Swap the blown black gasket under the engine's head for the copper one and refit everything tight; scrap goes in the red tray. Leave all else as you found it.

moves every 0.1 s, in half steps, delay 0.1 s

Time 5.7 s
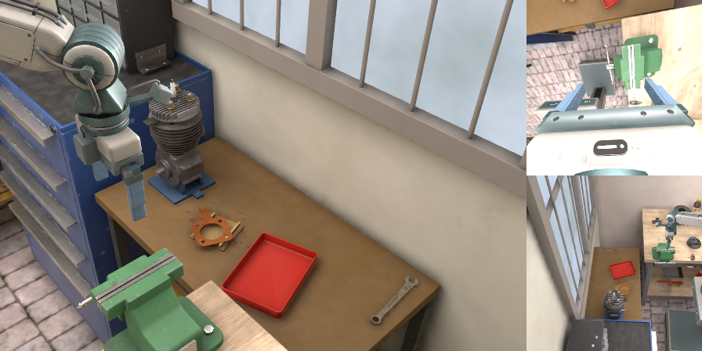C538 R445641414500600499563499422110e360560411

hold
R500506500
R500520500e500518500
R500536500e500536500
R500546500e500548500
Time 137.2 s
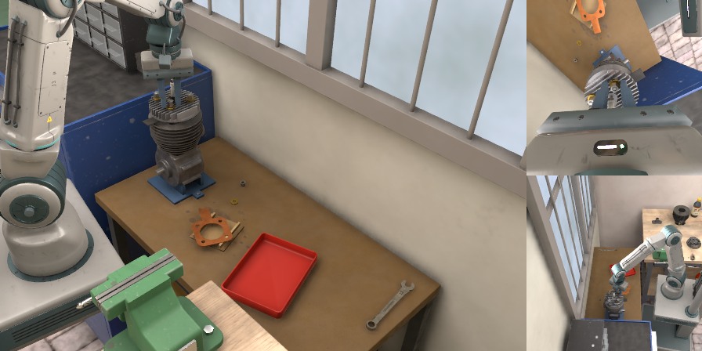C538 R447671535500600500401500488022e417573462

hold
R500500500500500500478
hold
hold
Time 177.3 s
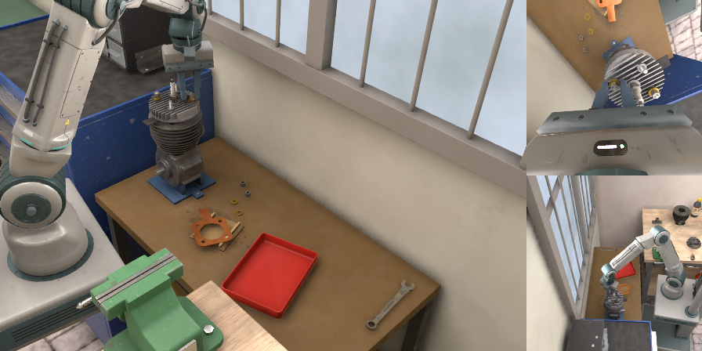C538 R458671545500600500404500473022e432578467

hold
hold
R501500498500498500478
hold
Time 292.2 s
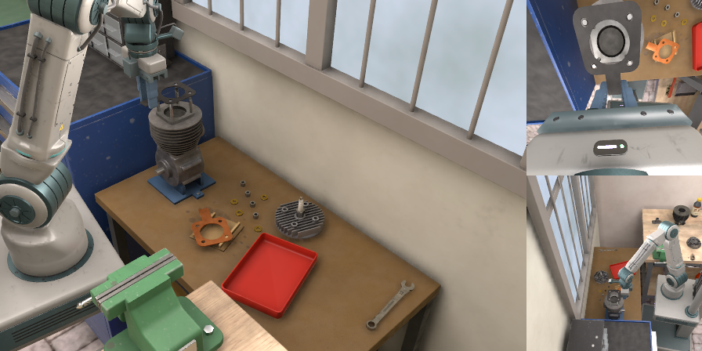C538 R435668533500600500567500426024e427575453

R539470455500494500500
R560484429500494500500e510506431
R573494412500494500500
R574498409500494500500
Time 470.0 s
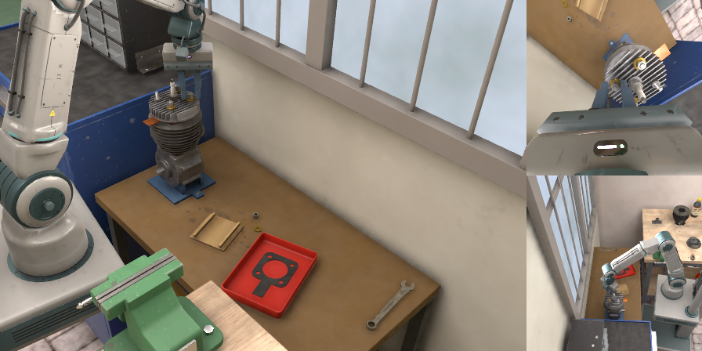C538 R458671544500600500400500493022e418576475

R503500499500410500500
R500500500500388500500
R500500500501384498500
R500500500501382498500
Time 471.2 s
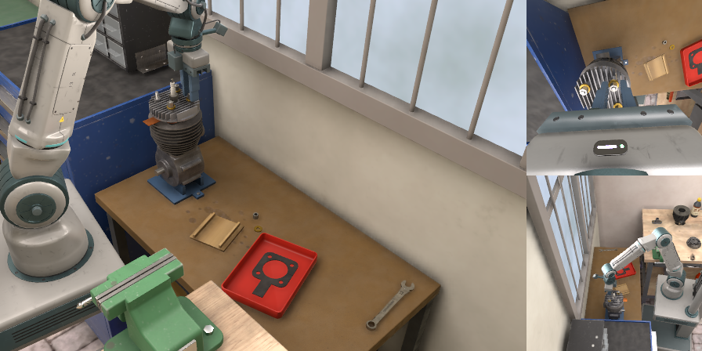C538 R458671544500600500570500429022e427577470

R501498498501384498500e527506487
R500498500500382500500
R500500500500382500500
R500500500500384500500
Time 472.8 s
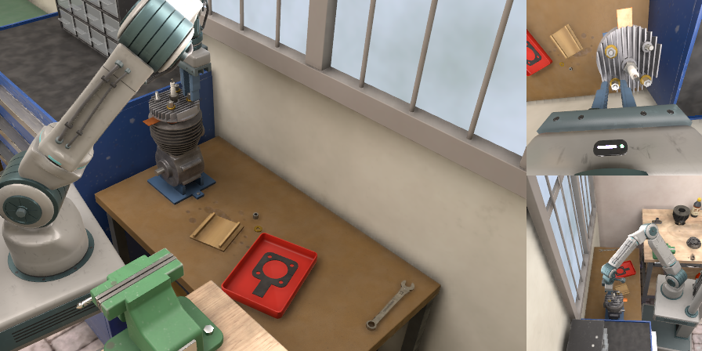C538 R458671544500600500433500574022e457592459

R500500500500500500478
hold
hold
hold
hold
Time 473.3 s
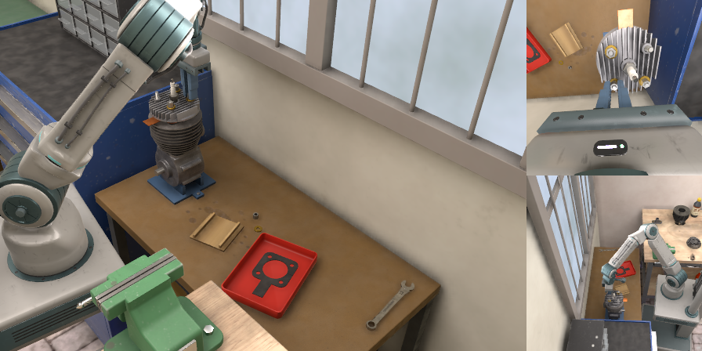C538 R458671545500600500432500574012e457593459

hold
R501500498500548500500
R501502498500594500500
R501502498499616502500
R501502498499618502500
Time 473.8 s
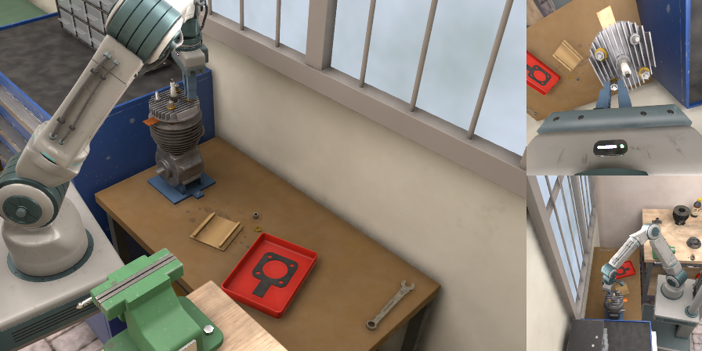C538 R458671545500600500467500594012e453589459

R500502500499620502500
R500502500497620501500e455476517
R500502500497618501500
R500502500499618502500
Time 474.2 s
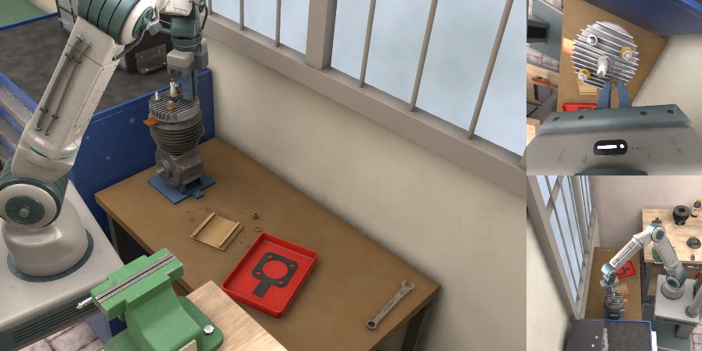C538 R458671544500600500548500588012e442583463

R502502501500618500500
R502502501497618501500
R502502501497616501500e475490516
R501502503499616502500
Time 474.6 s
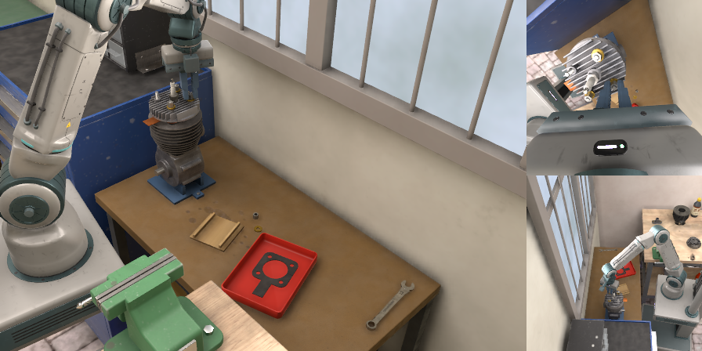C538 R458671544500600500597500524012e434579466

R501502503500618500500
R503502503499618502500
R504502501499618502500
R504502501499618502500
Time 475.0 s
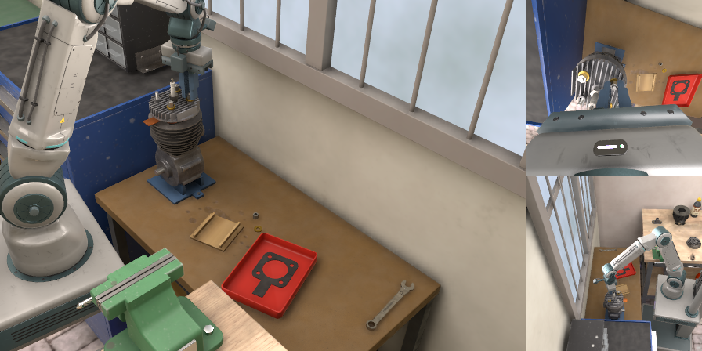C538 R458671544500600500589500454012e428577469

R504502501499618502500
R504502501499616502500e490500509
R504502501499616502500
R504502501499618502500
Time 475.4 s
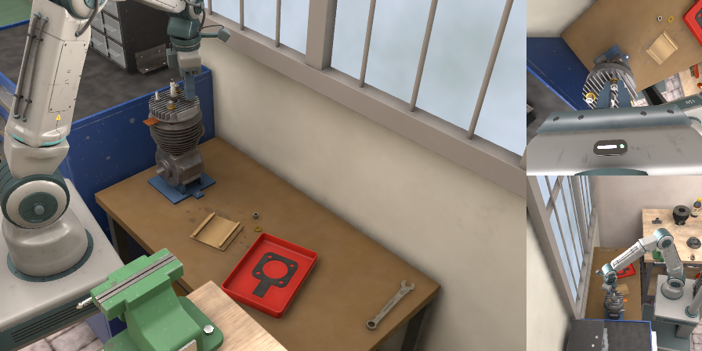C538 R457671544500600500517500401012e424576471

R504502501499618502500
R504502501500618500500
R504502500500618500500
R504502500499618502500
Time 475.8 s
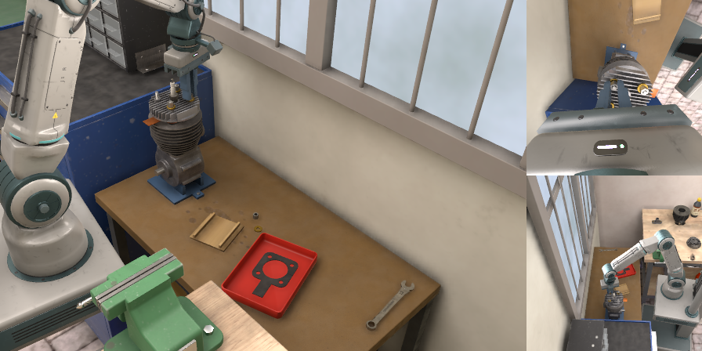C538 R458671544500600501438501421012e421576473

R504502500499618502500
R504502500497612501500
R504502500497590501500
R503502499498564499500
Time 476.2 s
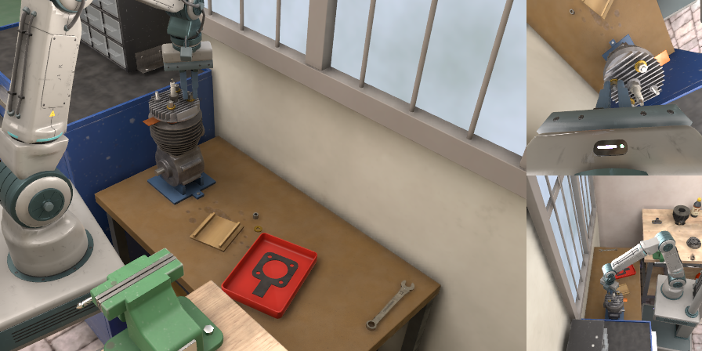C538 R458671544500600500401500489012e418576474

R503502499500536500500
R503502499500516500500
hold
hold
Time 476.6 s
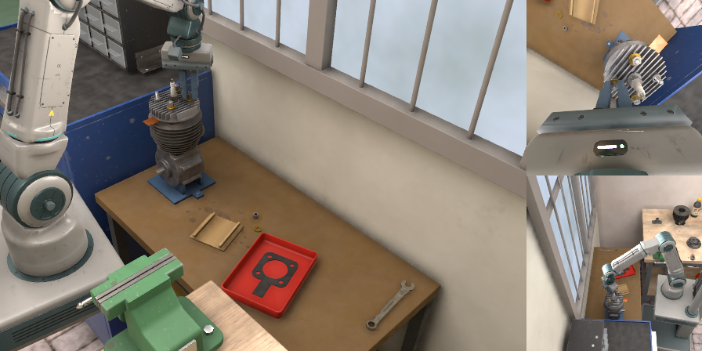C538 R458671544500600500400500509012e418576475

R503502499500504500512
hold
hold
hold
hold
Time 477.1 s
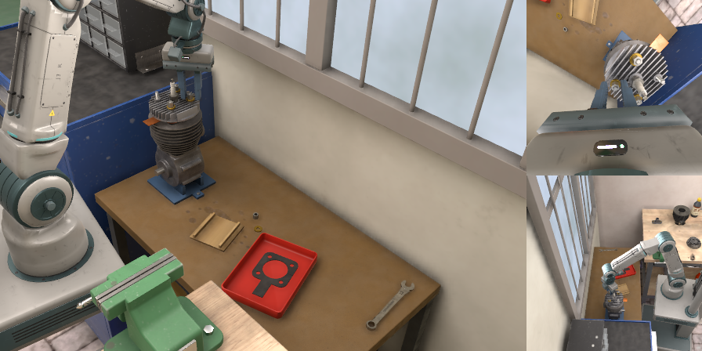C538 R458671544500600500401500511024e418576475

hold
R500484500
R500464500500496500500
R501434498500478500500
R507418492500458500508
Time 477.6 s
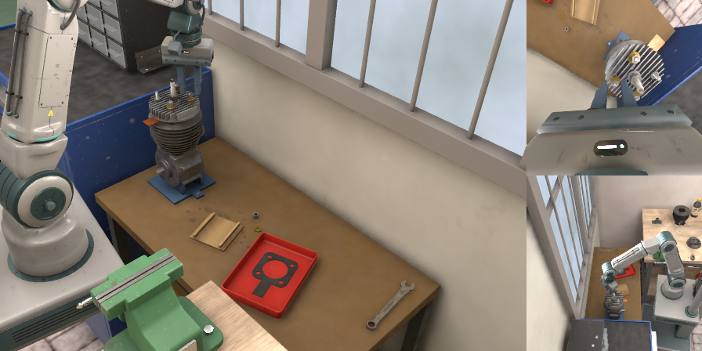C538 R458666544500600500400500509024e417575474

R529420469500442500500
R552440443500434500500
R570468424500434500500
R577490418500438500500
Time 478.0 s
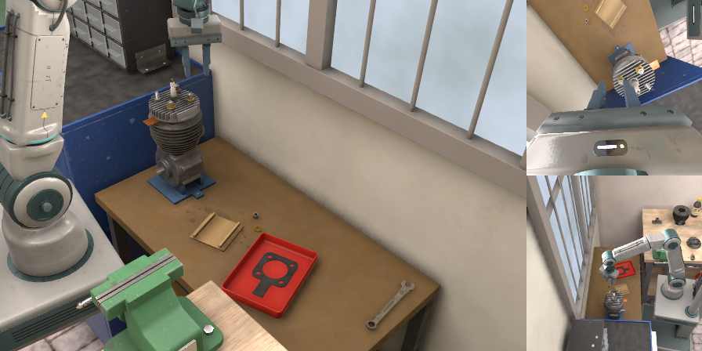C538 R465652537500600500405500468032e414573468

R580500415501442498500
R580500415501442498500
R578500415498442499500
R580502415498442499500e528504479
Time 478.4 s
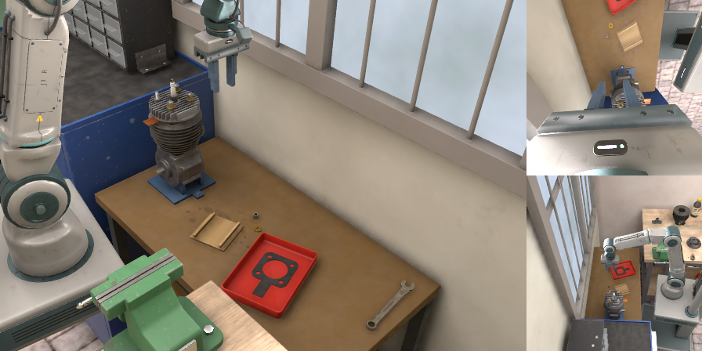C538 R479651521500600501423501436032e416572463

R580508415501440498500
R575518418501436498500
R553552441501434498500
R533588466498434499500
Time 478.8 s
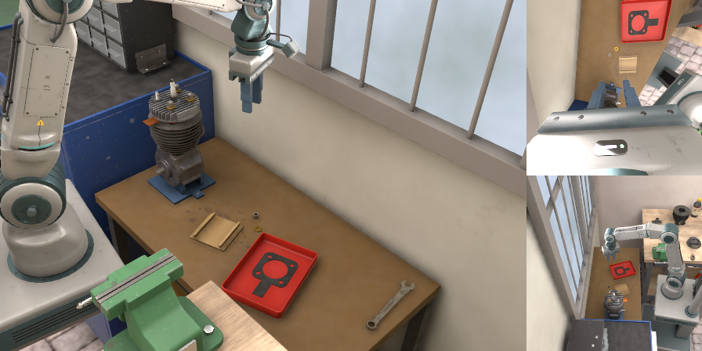C538 R495653504500600501456501410032e422573459

R514610486498436499500
R506614496501440498500
R500616500501442498500
R498616499501442498500
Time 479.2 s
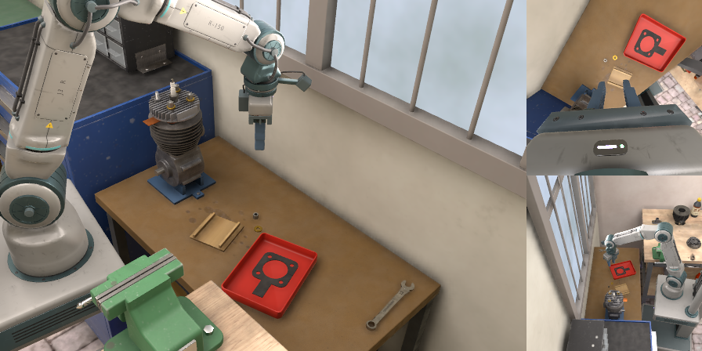C538 R499673499500600500499500400032e430577459

R500616500500444500500
R500616500500444500500
R500616500500444500500
R500614500501444498500e571548504
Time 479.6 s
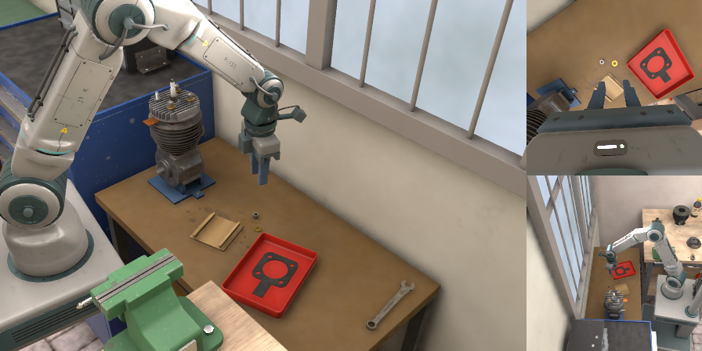C538 R499700499499600500544500410032e443583461

R500614500501444498500
R500612500501444498500
R500598500501452498500
R498580499500464500500
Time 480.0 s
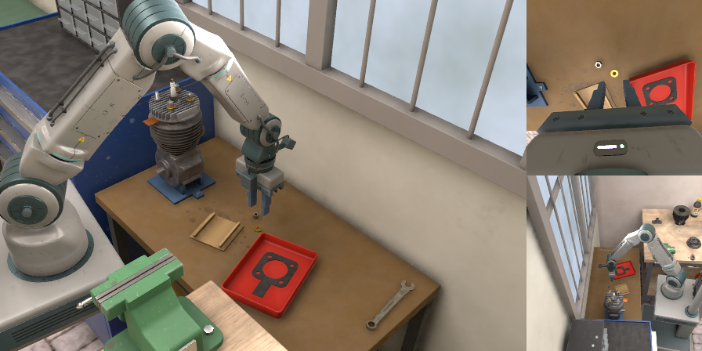C538 R499724499500600500575500434032e457594463

R498552499500480500500
R500530500
R502512501
hold
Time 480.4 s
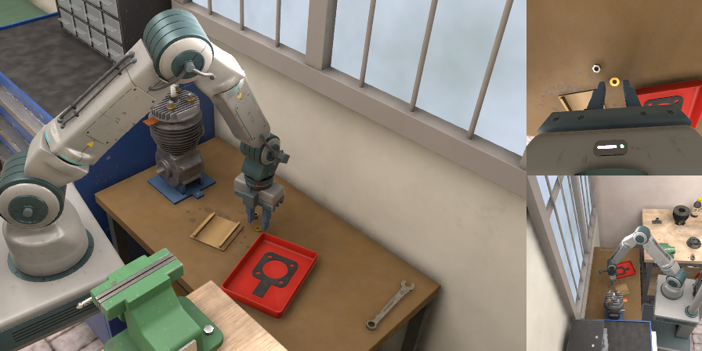C538 R499733499499600500583501444032e464601465

hold
R500500500
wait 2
R501508498
R499516497
R501520498
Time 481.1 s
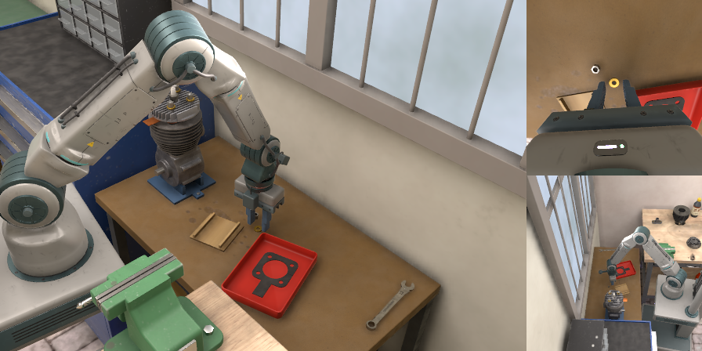C538 R499734499500600500583500444032e465602466

R500518500
R500510500
hold
hold
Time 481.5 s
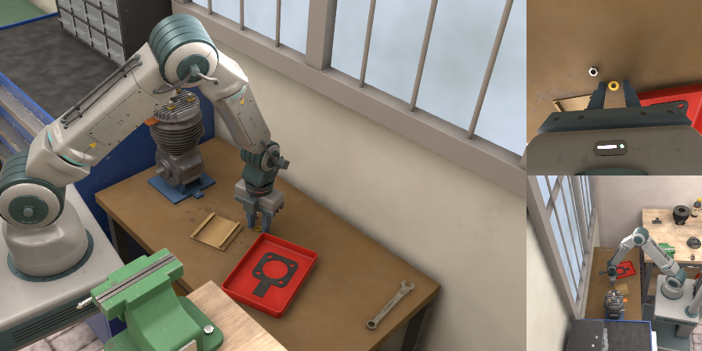C538 R499737499500600500583500444032e466604467

R500502500500500500486
hold
hold
R497502501500500500497
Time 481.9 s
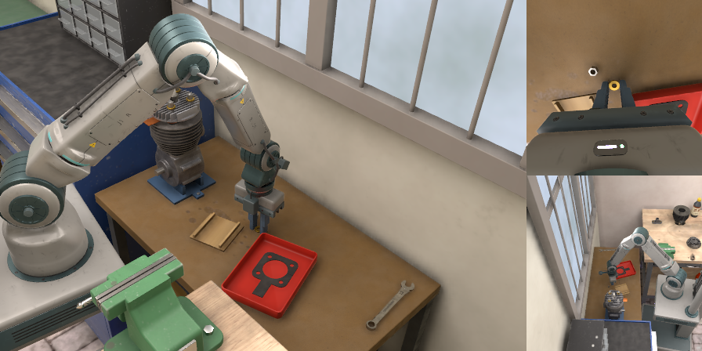C538 R500737499500600500583500444020e466604467

hold
hold
hold
R500488500
R500468500
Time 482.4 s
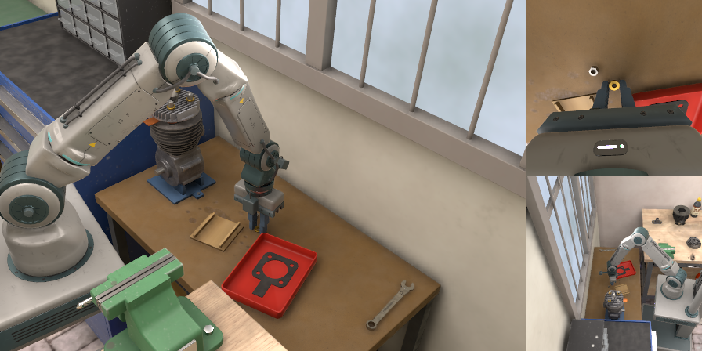C538 R499737499500600500583500444020e466604467

R500436500500502500500
R498414499500504500500
R500398500500504500500
R500392500500506500500
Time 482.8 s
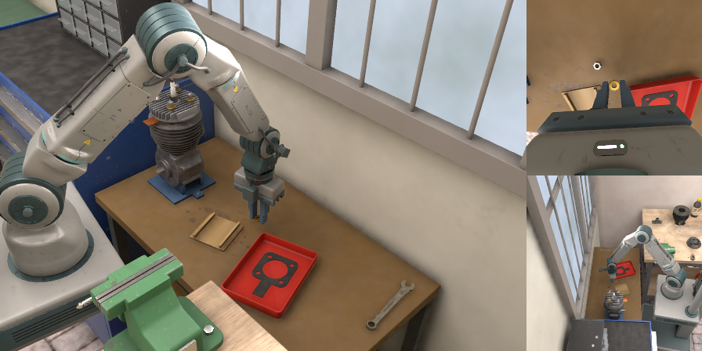C538 R499726499500600500582500443020e460597464

R500388500500506500500
R497388501499506502500
R497390501499506502500e444460474
R495390507
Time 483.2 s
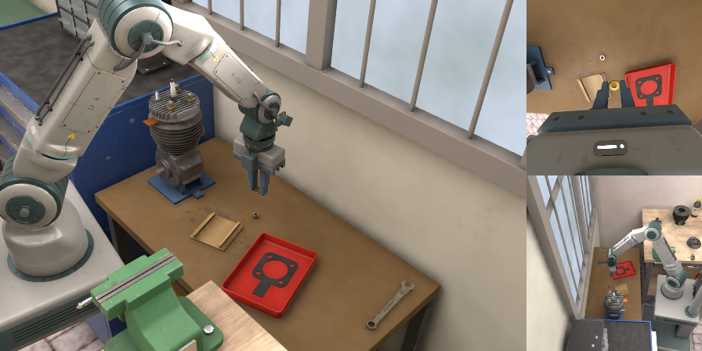C538 R499707499501600500580499440020e448586458

R487392510500506500500
R479392515500506500500
R467398524500508500500
R460402532502508501500
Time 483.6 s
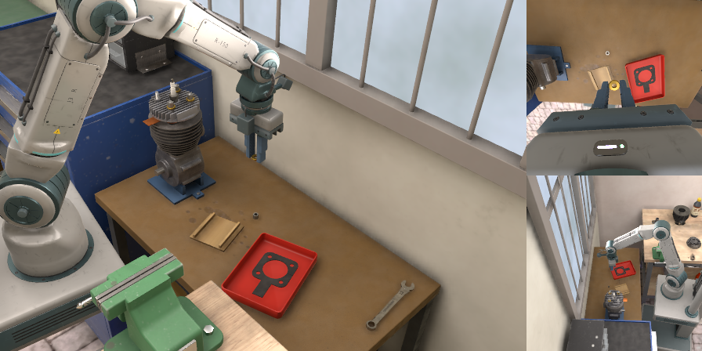C538 R497681501500600500577499436020e435578455

R446414539501508503500
R437424546499506502500
R427440555499506502500
R421452559500508500500
